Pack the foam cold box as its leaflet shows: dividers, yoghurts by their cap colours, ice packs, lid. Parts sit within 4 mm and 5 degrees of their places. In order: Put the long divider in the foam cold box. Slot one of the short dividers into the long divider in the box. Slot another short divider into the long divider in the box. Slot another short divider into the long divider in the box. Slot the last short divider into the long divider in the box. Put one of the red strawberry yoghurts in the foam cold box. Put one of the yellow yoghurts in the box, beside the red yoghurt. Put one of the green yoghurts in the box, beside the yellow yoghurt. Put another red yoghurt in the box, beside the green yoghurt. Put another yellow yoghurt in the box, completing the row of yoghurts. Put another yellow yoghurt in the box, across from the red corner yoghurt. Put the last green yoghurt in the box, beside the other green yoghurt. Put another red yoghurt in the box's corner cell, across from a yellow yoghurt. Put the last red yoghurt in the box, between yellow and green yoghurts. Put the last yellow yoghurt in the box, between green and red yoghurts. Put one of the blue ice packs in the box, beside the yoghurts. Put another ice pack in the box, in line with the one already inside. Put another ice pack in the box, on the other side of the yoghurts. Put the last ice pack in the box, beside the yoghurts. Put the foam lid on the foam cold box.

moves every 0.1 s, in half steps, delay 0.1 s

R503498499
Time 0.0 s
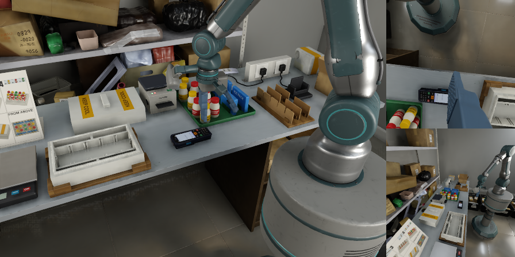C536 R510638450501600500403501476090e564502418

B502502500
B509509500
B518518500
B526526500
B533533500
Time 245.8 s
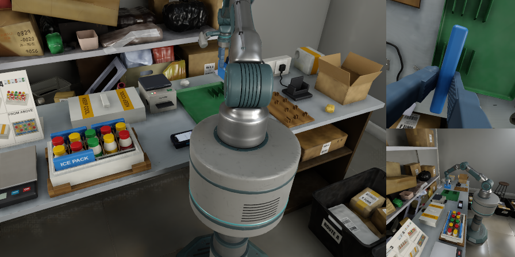C536 R538657608500600500406500466020e537548523

R453426434498522499500
R445450421498522499500
R438472414499524502500
R437488408499526502500
R437494408500526500500
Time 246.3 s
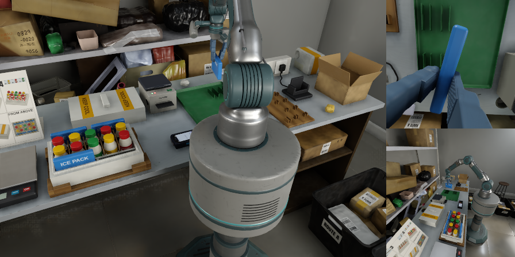C536 R521646585500600500400500490020e530528508

R437496408500526500500
R437496408497526501500
R437496408497528501500
R437498408499528502500
R437498408500528500500
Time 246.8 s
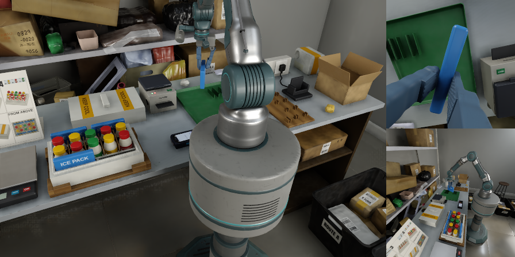C536 R504646561500600501401500516020e522517494

R437496408500528500500
R435496410499528502500
R438496409499530502500
R438498409499530502500
R438496409499528502500
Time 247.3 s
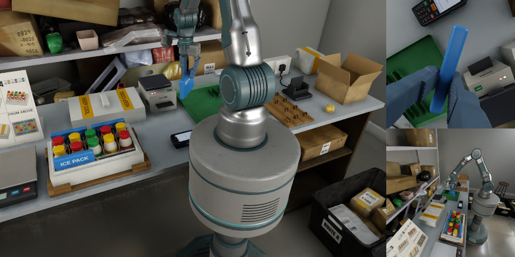C536 R488646539500600501409500541020e515510481

R438496409499528502500
R438496409499530502500
R438498409499528502500
R437498408497528501500
R437496408497528501500
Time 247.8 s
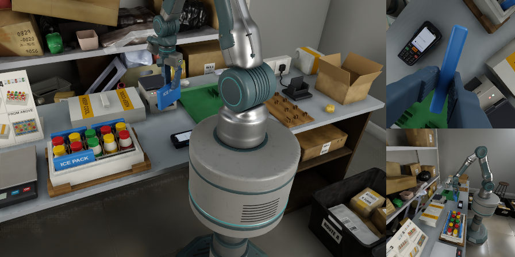C536 R471646515501600502423499564020e508506468

R438496409499526502500
R438496409498526503500
R438496409498526503500
R437496411499524502500
R438498409499524502500
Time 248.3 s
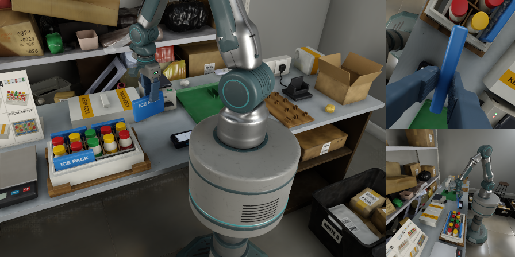C536 R454646491500600502441499581020e502505457

R437498408497524501500
R437498408496522502500
R435498410498520503500
R439502412499518502500
R450506425
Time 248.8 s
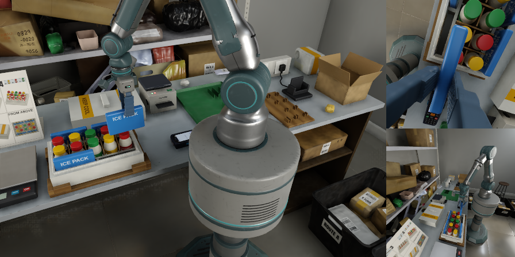C536 R437646467500600502459498591020e493507448

R462512442
R478506468
hold
R501496498499500502500
hold
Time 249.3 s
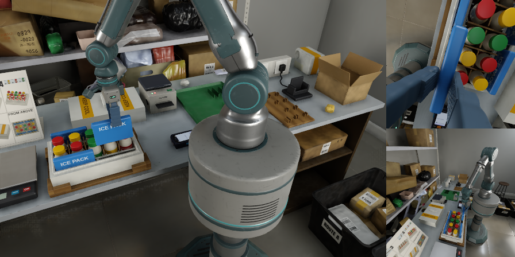C536 R432649460500600501460499592020e489508445

R501500498
R500522500
R500546500499500502500
R501558498
R503554499
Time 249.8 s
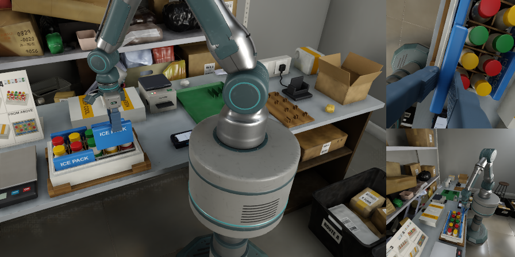C536 R431657460500600501460499592020e482513447

R504548498
R503546499
R501548498
R501548498
R503538499
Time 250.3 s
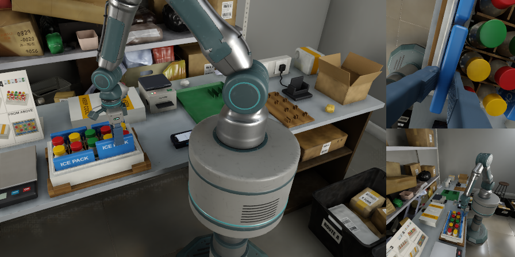C536 R431672460500600501460499592020e472521449

R503524499500500500510
R503510499
hold
hold
R500498500
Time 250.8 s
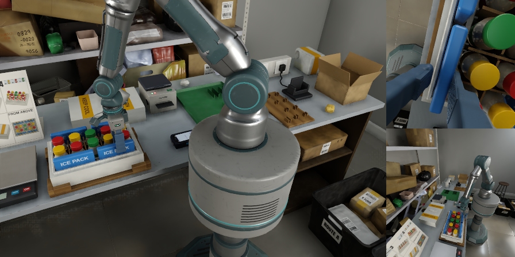C536 R432676460500600501460499592030e469523450

hold
hold
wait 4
R507498500
hold
hold
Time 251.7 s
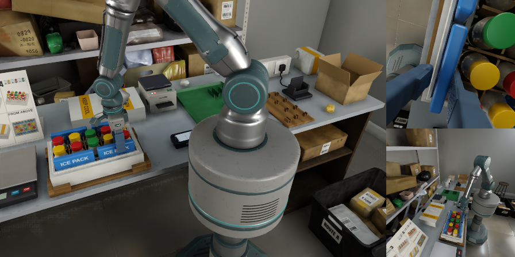C536 R432676460500600501460499592030e469523450

hold
R501470498
R502440501
R501414506
R496408517500498500500
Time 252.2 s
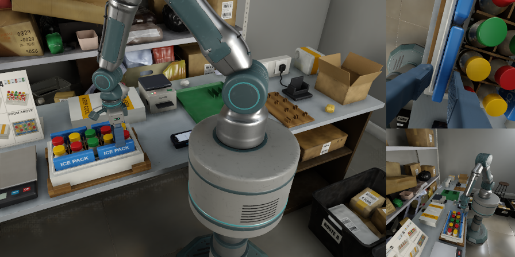C536 R432665461500600501460499592030e477517449

R482426541500484500500
R473456564501470498503
R468480572501464498500
R471490567500462500504
R474492562500462500500
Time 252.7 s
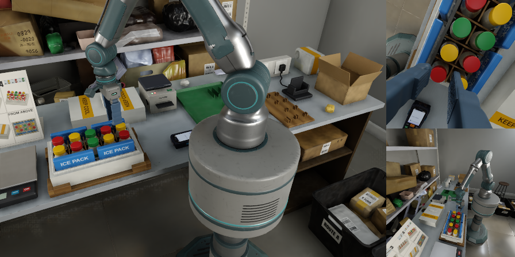C536 R424654476500600500438500578034e481515455

R477494559500464500500
R475496558502464501500
R476498556502462501503
R477498555503462499500
R477498555503464499500
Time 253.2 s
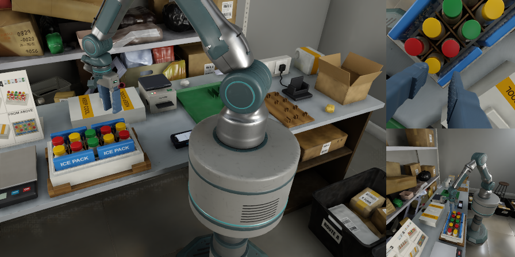C536 R418654492500600500414500552037e477520463

R477496552500464500500
R478496553500462500504
R478498553502462501500
R477496555502462501500
R476496554500464500500
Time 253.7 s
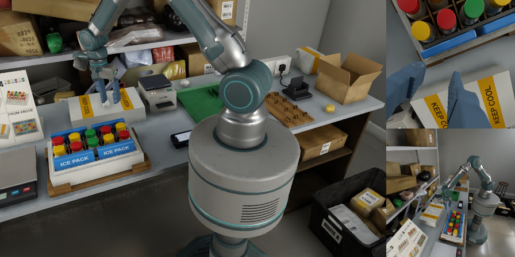C536 R410654509501600500401501515041e474527470

R476496556499464502503
R475498558501462503500
R475498558502462501500
R474498560500464500500
R472500566500464500500
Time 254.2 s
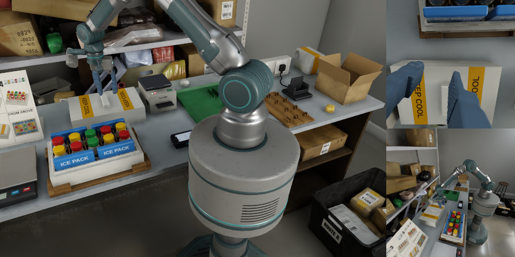C536 R402654525501600499402501480044e469536479

R469508573502466501500
R467516577502470501500
R466534578502482501500
R468552575
R479562551
